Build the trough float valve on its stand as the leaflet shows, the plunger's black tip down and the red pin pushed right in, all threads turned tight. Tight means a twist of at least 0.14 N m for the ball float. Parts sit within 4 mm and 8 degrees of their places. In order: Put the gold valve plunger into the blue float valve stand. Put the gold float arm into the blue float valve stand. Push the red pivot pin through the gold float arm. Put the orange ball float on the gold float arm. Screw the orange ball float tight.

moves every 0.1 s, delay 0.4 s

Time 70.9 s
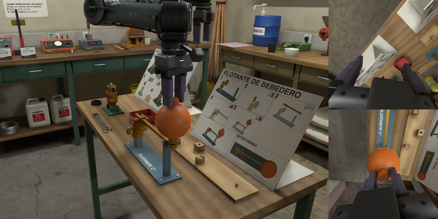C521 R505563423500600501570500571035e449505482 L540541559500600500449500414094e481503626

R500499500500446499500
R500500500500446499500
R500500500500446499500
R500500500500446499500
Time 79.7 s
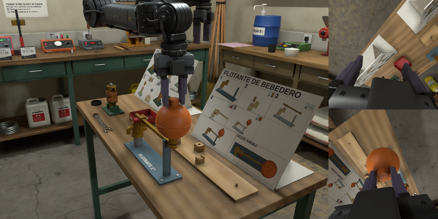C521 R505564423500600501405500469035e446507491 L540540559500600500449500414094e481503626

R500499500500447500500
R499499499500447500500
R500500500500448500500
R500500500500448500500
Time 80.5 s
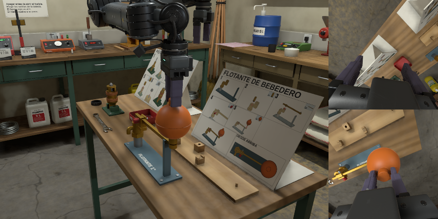C521 R505564423500600500535500406035e451506486 L540540559500600500449500414094e481503626

hold
R500499499500500500465
hold
R500500500
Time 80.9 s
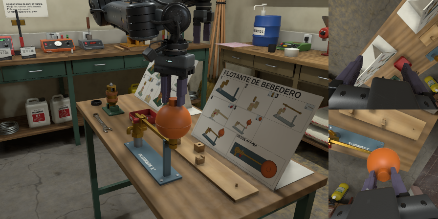C521 R505564423499600501585501448035e453505484 L540540559500600500449500414094e481503626

hold
hold
hold
hold
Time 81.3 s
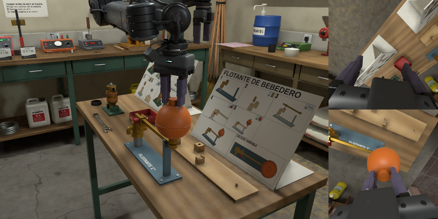C521 R505564423499600501586501449035e453505484 L540541559500600500449500414094e481503626

hold
R500500500500523500500
R500500500500545500500
R500500501500552500500
R500500501500553500500
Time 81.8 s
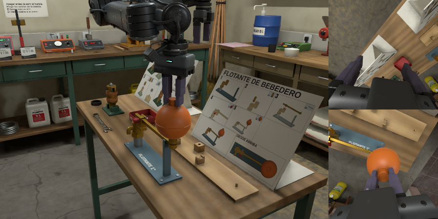C521 R505564423499600501586501449026e453505484 L540541559500600500449500414094e481503626

R500500500500553501500
R500500500500553501500
R500500500500553500500
R500500500500552500500
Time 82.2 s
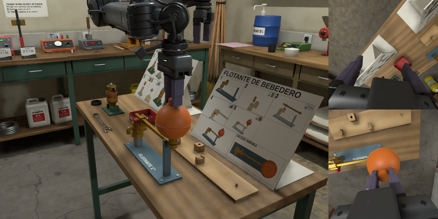C521 R505564423500600501539501408026e451506487 L540541559500600500449500414094e481503626

R500500500501553501500
R500500500501553500500
R500500500500553500500
R500500500500552501500
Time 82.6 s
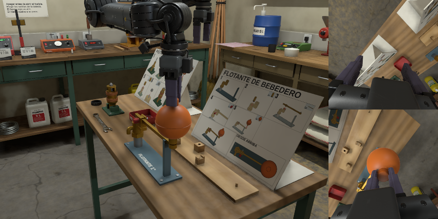C521 R505564423500600501459501409026e448507490 L540541559500600500449500414094e481503626

R500500500500553501500
R500500500501553500500
R500500500501553500500
R500500500500553501500
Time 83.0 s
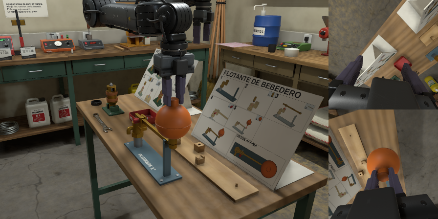C521 R505564423500600501406500467026e446507491 L540540559500600500449500414094e481503626

R500500500500553501500
R500501500500552500500
R500501500501552500500
R500501500501553500500
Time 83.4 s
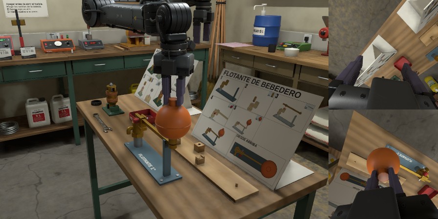C521 R505564423501600501411500546026e445507490 L540540559500600500449500414094e481503626

R500500500501553501500
R500500501501553501500
R500500501501553500500e505499493
R500500501501552500500
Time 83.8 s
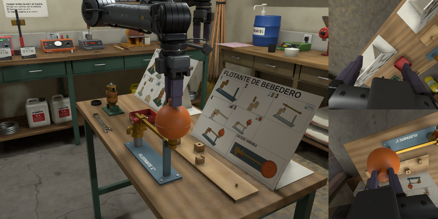C521 R505564423501600500462500592026e446507488 L540541559500600500449500414094e481503626

R500501500501552501500
R501501500501553501500e508496491
R500500500501553500500
R500500501500549500510e505498497
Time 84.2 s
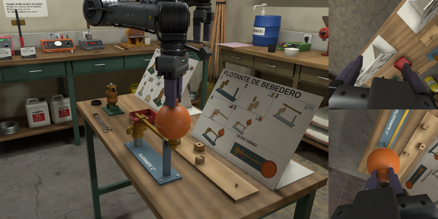C521 R505564423501600499550500586026e448506485 L540541559500600500449500414094e481503626

R501500501500530500509
R500500500501510500500
hold
R500500499500500500500
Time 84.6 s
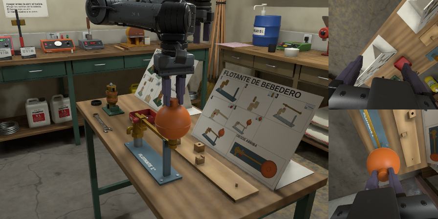C521 R505564423500600500597500524026e451505481 L540541559500600500449500414094e481503626

hold
hold
hold
hold
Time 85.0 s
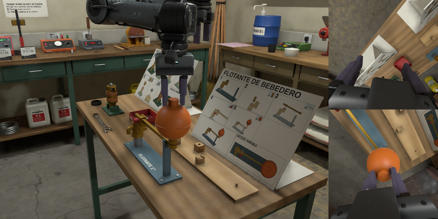C521 R505564423500600501600500506036e452504480 L540541559500600500449500414094e481503626

hold
R500500500500477500500
R500500500500455500500
R499500501500447500500
R500500500500447499500
R500500500500447499500
R500500500500447499500
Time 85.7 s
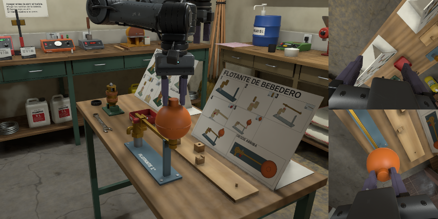C521 R505564423500600500598500520035e451505481 L540540559500600500449500414094e481503626

R500500500500447499500
R500500500500447499500
R500500500500447499500
R500500500500448500500
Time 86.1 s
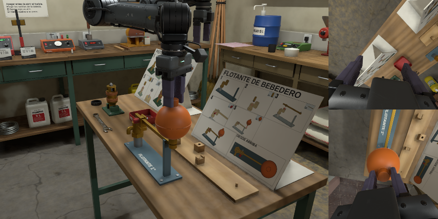C521 R505564423500600500553500585035e448506485 L540540559500600500449500414094e481503626

R500500500500448500500
R500500500500447499500
R500500500500447499500
R500500500500447499500
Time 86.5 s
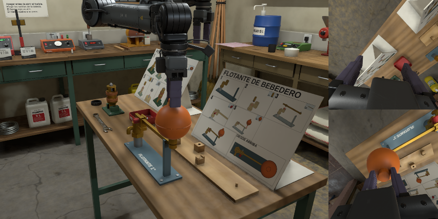C521 R505564423500600501475499597035e446507488 L540540559500600500449500414094e481503626

R500500500500447499500
R500500500500448500500
R500500500500448500500
R500500500500447500500
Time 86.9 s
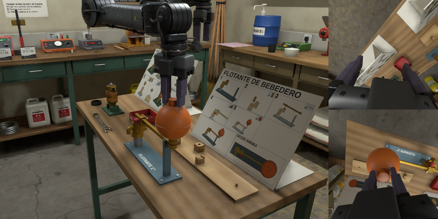C521 R505564423500600501413500549035e445507490 L540541559500600500449500414094e481503626

R500500501500447500500
R500500500500447499500
R500500500501447499500
R500500500500447500500e510498492
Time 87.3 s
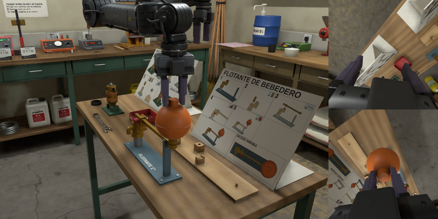C521 R505564423500600501405500470035e446507491 L540540559500600500449500414094e481503626

R500500500500448500500
R500500499500448500500
R500500500500447500500
R500500500500447500500
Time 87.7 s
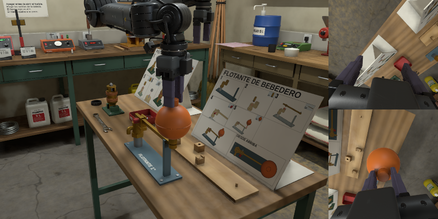C521 R505564423500600501456501410035e448507490 L540541559500600500449500414094e481503626

R500500500500447500500
R500500500500451500500e504499497
R500500499501470500500
R500500501501490500500
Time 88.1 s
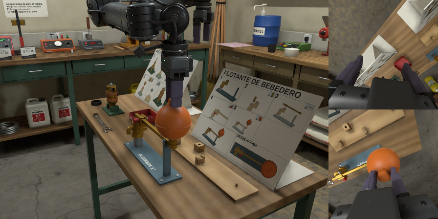C521 R505564423500600500535500406035e451506486 L540540559500600500449500414094e481503626

hold
R500501500500500500465
R500501500
hold
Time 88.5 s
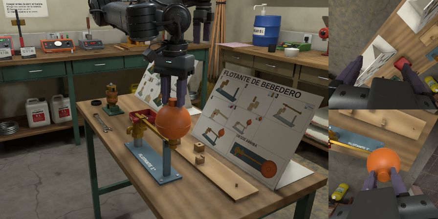C521 R505564423499600501585501448035e453505483 L540541559500600500449500414094e481503626

hold
hold
hold
hold
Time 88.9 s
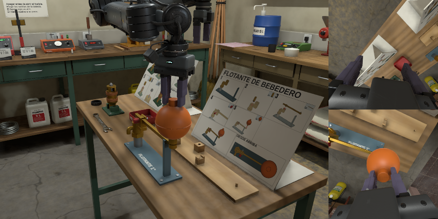C521 R505564423500600501586501449035e454505483 L540540559500600500449500414094e481503626

hold
R500500500500523500500
R500500500500545500500
R499500500500553501500
R500500500500553501500
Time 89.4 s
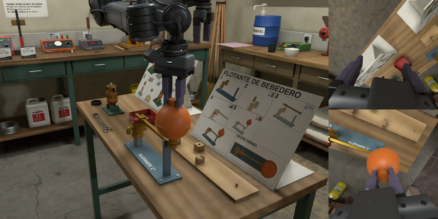C521 R505564423500600501586501449026e454505483 L540541559500600500449500414094e481503626

R500500500500553501500
R500500501501553501500
R499500501501553500500
R499500501501553500500
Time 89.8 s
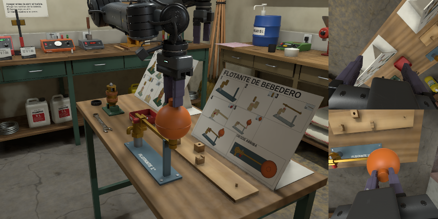C521 R505564423500600501548501412026e451506486 L540540559500600500449500414094e481503626

R500500500501553501500
R500500500501553501500
R500500500501553500500
R501500500500552500500
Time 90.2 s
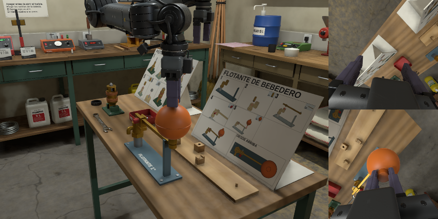C521 R505564423500600500469500405026e448507490 L540540559500600500449500414094e481503626

R501500500500552500500
R500500500501553500500
R500500500501553500500
R500500500500553500500
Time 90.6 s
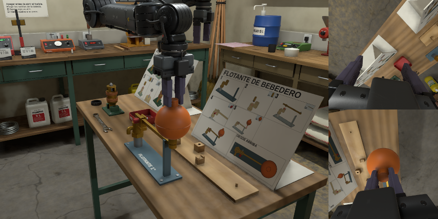C521 R505564423500600501409501458026e446507491 L540541559500600500449500414094e481503626

R500500500500552500500
R500500500500553500500
R501500500500553501500
R501500500501553501500
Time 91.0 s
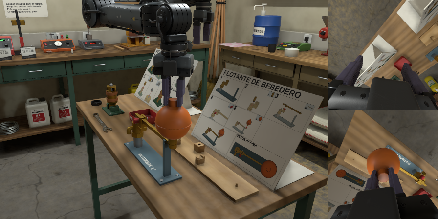C521 R505564423500600501404500527026e445507490 L540541559500600500449500414094e481503626

R500500500501553500500
R500500500500552500500
R500500500500552501500
R500500500501553500500
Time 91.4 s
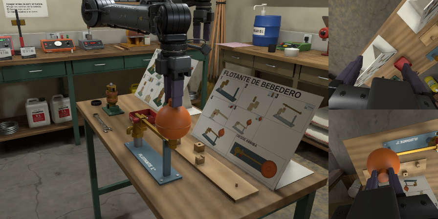C521 R505564423500600500462500593026e445507488 L540541559500600500449500414094e481503626

R500500500501553500500
R501500500501553501500e508497492
R501500500501553501500e505498495
R500500500500549500510
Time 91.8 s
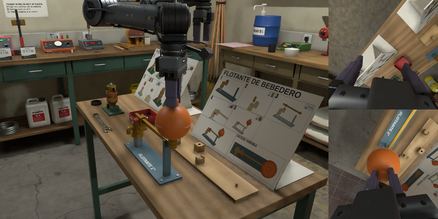C521 R505564423500600500541500591026e448506484 L540541559500600500449500414094e481503626

R500500500500530500509
R500500500501510500500
R500500500
hold
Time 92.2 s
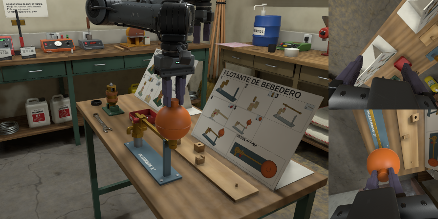C521 R505564423500600500594500533026e451505482 L540540559500600500449500414094e481503626

hold
hold
hold
R500500500500477500500
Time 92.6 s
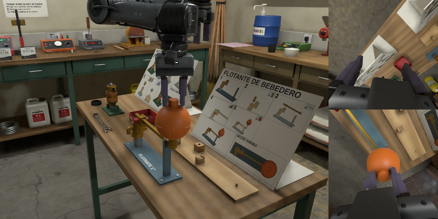C521 R505564423500600501600500506036e453504480 L540541559500600500449500414094e481503626

R500500500500454500500
R500500500500446499500
R500500500500446499500
R500500500500446499500
R499500500500446499500
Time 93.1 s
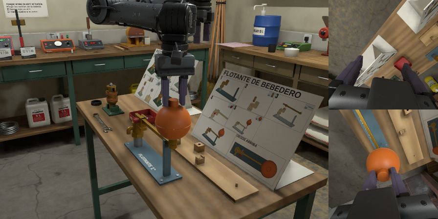C521 R505564423499600501595500530035e452504481 L540540559500600500449500414094e481503626

R500500500500446499500
R500500500500445499500
R500500500500446499500
R500500500500446499500
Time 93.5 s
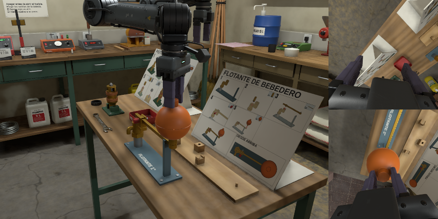C521 R505564423500600501542499591035e448506485 L540541559500600500449500414094e481503626

R500500500500446499500
R500500500500446499500
R501500500500446499500
R500500500500446499500
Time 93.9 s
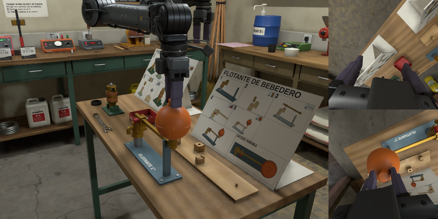C521 R505564423500600501461499592035e446507488 L540540559500600500449500414094e481503626

R500500500500446500500
R500500500500445500500
R500500500500445499500
R500500500500446499500
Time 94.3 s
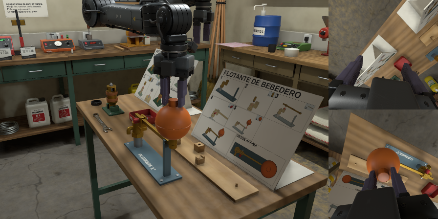C521 R505564423500600501406500533035e445507490 L540541559500600500449500414094e481503626

R500500500500446500500
R500500500500446500500e508499494
R500500500500446499500
R500500500501446499500
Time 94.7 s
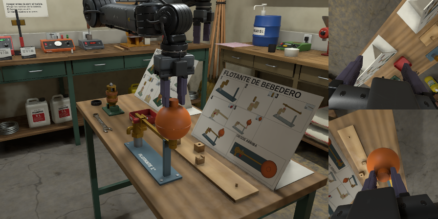C521 R505564423500600501412501452035e446507491 L540541559500600500449500414094e481503626

R500500500500446500500
R500500500500446500500
R500500500500446500500
R501500500500446500500
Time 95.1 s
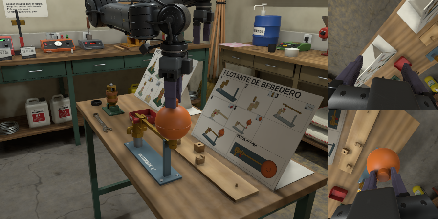C521 R505564423500600501476501403035e448507489 L540541559500600500449500414094e481503626

R500499500500446500500e505498494
R499500500500449500500e503499498
R500500501501468500500
hold
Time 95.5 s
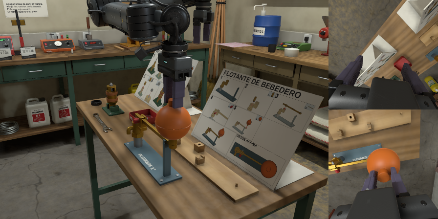C521 R505564423500600500556500417035e451506485 L540540559500600500449500414094e481503626

R501500500500499500500
R500501500500500500465
hold
hold
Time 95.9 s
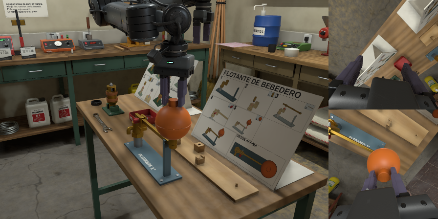C521 R505564423499600501593501462035e453505483 L540541559500600500449500414094e481503626

hold
hold
hold
hold
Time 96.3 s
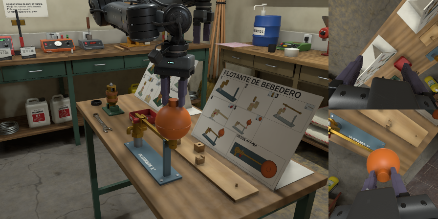C521 R505564423499600501593501463035e454505483 L540540559500600500449500414094e481503626

hold
R500500500500522500500
R500500500500544500500
R500500500500550501500
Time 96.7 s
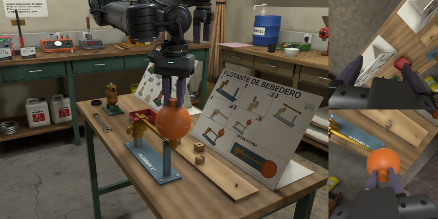C521 R505564423499600501593501463026e454505483 L540541559500600500449500414094e481503626

R500500500500550501500
R499500500500551500500
R499500500501551500500
R500500501501550501500
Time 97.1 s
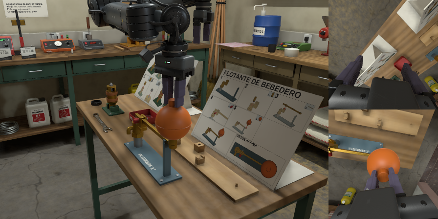C521 R505564423500600501569501428026e452506485 L540541559500600500449500414094e481503626

R500500501501550501500
R500500501501551501500
R500500500501551500500
R500500500501550500500
